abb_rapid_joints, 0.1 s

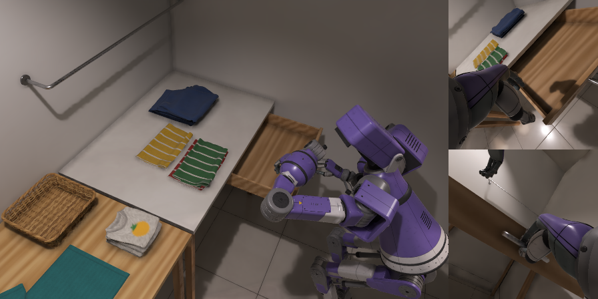R joints 62 70 -100 134 -83 -77 118, 390 -170 741, 82 17 -54, 53 11 84, 0, tips 13 40 121, 20 56 125, 3 52 123, -13 55 121. L joints 135 46 -81 138 75 -93 85, 420 85 905, -11 -1 -99, -99 10 11, 70, tips 15 -4 124, 21 -90 126, 4 -89 125, -12 -91 121. Torso joints 267. Base. Camera 60 1131 2032, 41 -60 -69, -80 -60 5
T_ROB_R: MoveAbsJ [62.2,69.6,-100.2,133.8,-82.9,-77.2,117.7], vmax, fine, tool0;
T_ROB_R: g_MoveTo 0.0;
T_ROB_R: Set_thumb [13.1,39.7,121.0];
T_ROB_R: Set_index [20.1,55.7,125.5];
T_ROB_R: Set_middle [3.0,51.9,123.3];
T_ROB_R: Set_ring [-12.7,54.9,120.9];
T_ROB_L: MoveAbsJ [134.5,46.3,-80.8,138.2,74.5,-92.8,85.4], vmax, fine, tool0;
T_ROB_L: g_MoveTo 70.1;
T_ROB_L: Set_thumb [15.1,-4.2,124.3];
T_ROB_L: Set_index [21.1,-89.5,125.8];
T_ROB_L: Set_middle [3.7,-89.1,125.4];
T_ROB_L: Set_ring [-12.1,-90.5,121.4];
Set_torso [267.0];
Set_base [0.0,0.0,0.0];

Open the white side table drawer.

T_ROB_R: MoveAbsJ [62.1,69.9,-100.3,134.5,-83.2,-77.4,117.4], vmax, fine, tool0;
T_ROB_R: Set_thumb [12.5,40.7,119.6];
T_ROB_R: Set_index [20.0,59.4,126.4];
T_ROB_R: Set_middle [2.7,54.1,123.6];
T_ROB_R: Set_ring [-12.7,56.2,120.8];
T_ROB_L: MoveAbsJ [134.6,46.3,-80.8,138.3,74.5,-92.8,85.5], vmax, fine, tool0;
T_ROB_L: g_MoveTo 69.7;
T_ROB_L: Set_thumb [15.3,-4.5,124.1];
T_ROB_L: Set_middle [3.7,-88.7,125.4];
T_ROB_L: Set_ring [-12.1,-90.4,121.4];
Set_base [0.1,0.1,0.0];
